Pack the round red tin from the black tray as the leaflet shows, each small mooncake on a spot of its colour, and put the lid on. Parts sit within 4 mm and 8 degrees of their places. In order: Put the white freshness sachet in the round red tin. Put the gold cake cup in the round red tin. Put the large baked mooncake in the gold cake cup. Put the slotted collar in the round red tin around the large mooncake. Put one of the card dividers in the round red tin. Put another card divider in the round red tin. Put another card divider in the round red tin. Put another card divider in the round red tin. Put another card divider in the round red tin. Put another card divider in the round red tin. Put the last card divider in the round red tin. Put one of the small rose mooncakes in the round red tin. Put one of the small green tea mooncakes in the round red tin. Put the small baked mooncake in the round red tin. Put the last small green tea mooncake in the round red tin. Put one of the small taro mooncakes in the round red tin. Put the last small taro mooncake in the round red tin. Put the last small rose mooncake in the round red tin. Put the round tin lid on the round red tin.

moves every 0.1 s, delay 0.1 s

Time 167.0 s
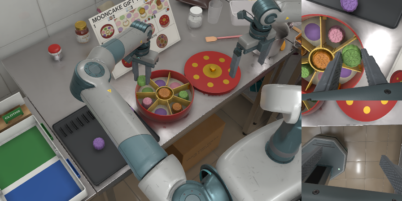C553 R590729461500600499587500549128e673674470 L492763478500600499410500543042e458676402

L511522511
L505520504
L502513501
L500506499
hold
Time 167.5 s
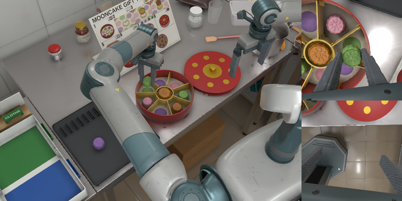C553 R590729461500600499587500549128e673674470 L495771481500600500410500543042e462680405

hold
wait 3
L499499497
hold
hold
hold
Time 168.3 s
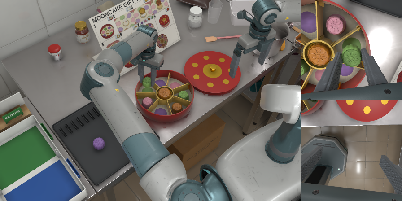C553 R590729461500600499587500549128e673674470 L495771481500600500410500543042e461681405

hold
L500506498
L499513498
L499521498
L499525499
L500525499
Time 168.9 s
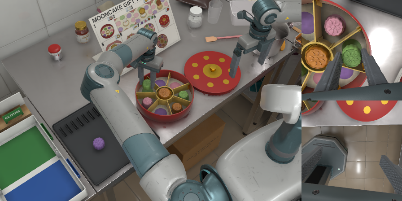C553 R590729461500600499587500549128e673674470 L495776481500600500410500543042e461683405

L500523498
L500517499
L500513498
hold
L499503498
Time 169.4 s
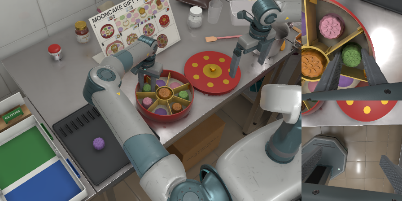C553 R590729461500600499587500549128e673674470 L495784481500600500410500543042e462688406

hold
hold
L500500499500501500510
hold
hold
L500499499500500500500
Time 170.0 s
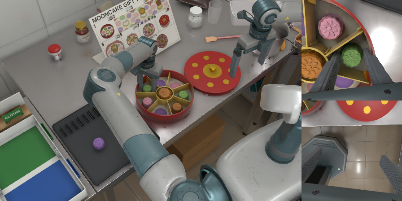C553 R590729461500600499587500549128e673674470 L495785481500600500410500543052e462689406

hold
hold
L499487498
L499475498
L499461498
L499454497e499473496
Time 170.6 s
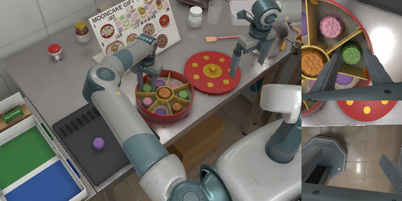C553 R590729461500600499587500549128e673674470 L495780481500600500410500543052e462687406

L495456491500501500500
L490464482500503500500
L480478468500506500500
L471488456500508500505
L465496446500509500500
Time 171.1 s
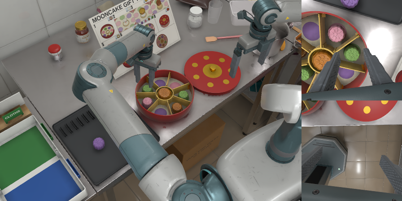C553 R590729461500600499587500549128e673674470 L491766474500600500412500547052e457677401

L464501443499510499500
L467508447499510499500
L472516454499510500500e469504465
L479524465499508500500
L485529476
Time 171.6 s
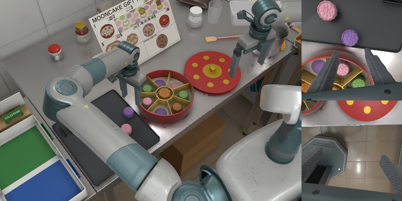C553 R590729461500600499587500549128e673674470 L477769454500600500419500559057e439675384

L492528486499503500500
L496523493
L499514497
hold
hold
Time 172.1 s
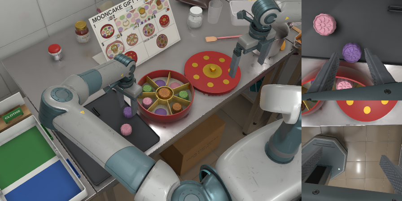C553 R590729461500600499587500549128e673674470 L475779450500600499421500562057e436680381

hold
hold
L500506499501500500500
L500512500
L500516500
L500514500
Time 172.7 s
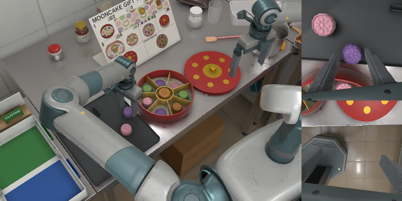C553 R590729461500600499587500549128e673674470 L475781450500600500421500562057e436681381

L500509499
hold
hold
L500500499500500500482
hold
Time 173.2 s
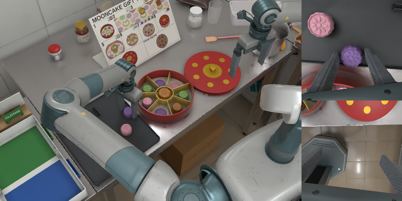C553 R590729461500600499587500549128e673674470 L475784450500600500421500562057e436683382

hold
hold
hold
hold
L500489499501500500496
L500476499
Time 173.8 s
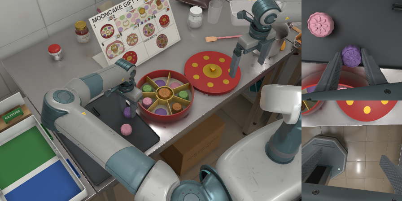C553 R590729461500600499587500549128e673674470 L475784450500600500421500562042e436684382

L502459501500502500500
L506449505500504500500e505473500
L514448516500509500500e514474511
L523456527500515500500e523480523
L533468539499519500500
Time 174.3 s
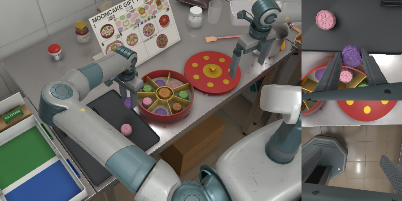C553 R590729461500600500587500549128e673674470 L477768453500600501425499566041e437675381

L540479547500520500500
L544489552500521500500
L545495553501521500500
L545498553501521500500
L543500551501521500500
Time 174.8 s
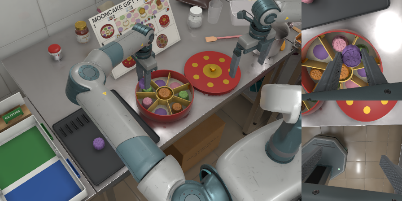C553 R590729461500600499587500549128e673674470 L493762473500600499447501585041e453675397

L539503545501521500500
L533508538501520500500
L524515528502517500500
L515521518501514500500
L507522509
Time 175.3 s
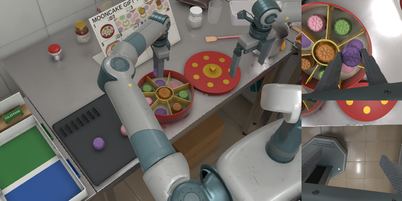C553 R590729461500600499587500549128e673674470 L507765490500600499472501596041e473682412

L503520503
L501512501
L501506499501501500500
L500501499
hold
